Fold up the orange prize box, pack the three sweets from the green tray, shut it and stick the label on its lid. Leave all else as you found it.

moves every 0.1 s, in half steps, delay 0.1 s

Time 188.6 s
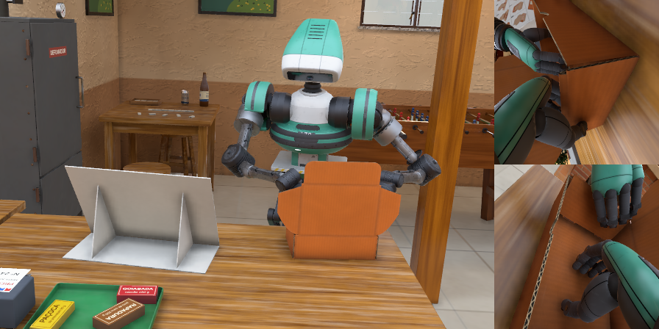C515 R563665643500600499598500481051t514514624i521579625m504580625r488581621l473583609e497622716 L603656634510563423599492507014t516465622i520434625m504438624r487438622l472436610e672629736

L506514490t503483494i500514496l500502500
Lt503482493i500515496
Rt501508499i501502500 Lt503481492m500503499
Lt503480492i500516495
Lt503479492i500517495
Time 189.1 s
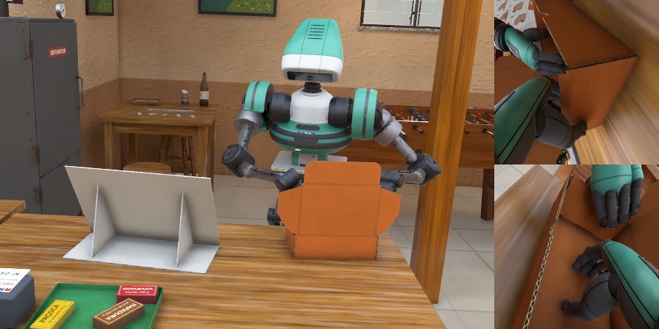C515 R563665643501600499598499481051t514514624i521579625m504580625r488581621l473583609e497622716 L603656634510563423599492507012t516464622i520434625m504439624r487440622l473438609e672629736

Rt501508500 L504514491t504478491
Ri500502500 L504516491t504477490m500503499
Ri500502501 L503528489502500499500t503479491i499516495
Rt501507501i500503501 L503540489502502499500t503485494i500513496m500501500
L501550487505502488500t501488496i500509498
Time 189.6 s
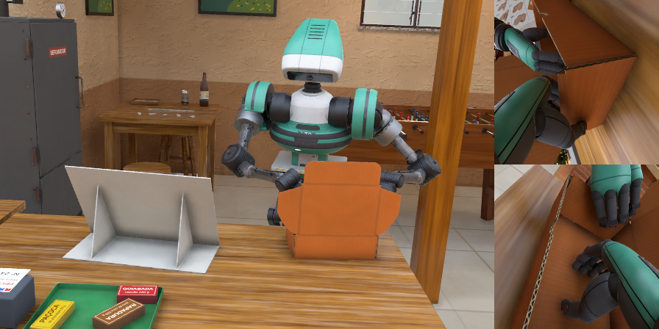C515 R563665643501600499598499481051t514514624i521579625m504580625r488581621l473583609e497622716 L604657633510563423599492507011t515463622i520436625m504439623r487440622l473438609e672629736

Rt502507500 L499552488506500478500t502491498i501506499m500499501
L500536492506498482500t502493498i500505499
Ri500504500 Lt502493498i500504499m500499500
Rt502506500i500504500 Lt503493498m500499500
Ri500504500 Lt503494498i500502499
